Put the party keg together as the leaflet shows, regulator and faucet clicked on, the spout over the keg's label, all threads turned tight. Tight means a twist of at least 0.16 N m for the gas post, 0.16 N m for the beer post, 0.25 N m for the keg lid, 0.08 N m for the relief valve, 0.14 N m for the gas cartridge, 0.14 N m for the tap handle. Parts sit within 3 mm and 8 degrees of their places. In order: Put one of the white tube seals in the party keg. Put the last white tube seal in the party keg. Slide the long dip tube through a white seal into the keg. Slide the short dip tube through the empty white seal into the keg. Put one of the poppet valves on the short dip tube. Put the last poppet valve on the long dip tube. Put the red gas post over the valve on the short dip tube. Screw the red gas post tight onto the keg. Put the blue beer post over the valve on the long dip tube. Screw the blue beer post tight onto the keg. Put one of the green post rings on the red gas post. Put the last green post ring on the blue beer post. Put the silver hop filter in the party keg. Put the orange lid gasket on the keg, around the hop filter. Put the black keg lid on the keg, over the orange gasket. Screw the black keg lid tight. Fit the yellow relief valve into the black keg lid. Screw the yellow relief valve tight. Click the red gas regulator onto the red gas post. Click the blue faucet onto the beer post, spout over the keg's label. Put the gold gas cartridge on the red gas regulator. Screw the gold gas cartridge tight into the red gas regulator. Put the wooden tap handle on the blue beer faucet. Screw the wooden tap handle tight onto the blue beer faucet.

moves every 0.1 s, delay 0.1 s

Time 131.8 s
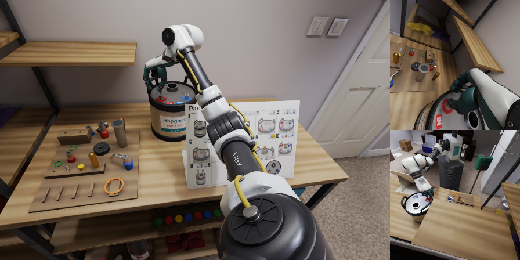C540 R467589410492600501407493536020t515529624i523564625m506564625r490540566l479539560e528581344 E444538

R455523464500497499500
R455524464500495499500
R455525464500495498500
R456525464500494498500
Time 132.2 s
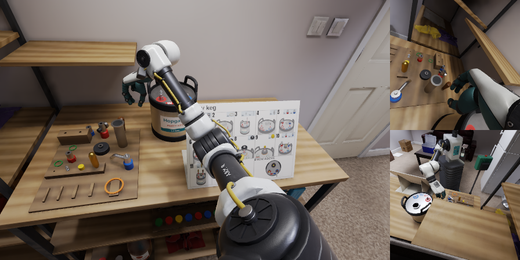C540 R450598397494600500406494532020t515529624i523564625m506564625r490540566l479539560e520592339 E444538

R455525464500494498500
R456524464500495498500
R455523463500495498500
R455523463500496497500
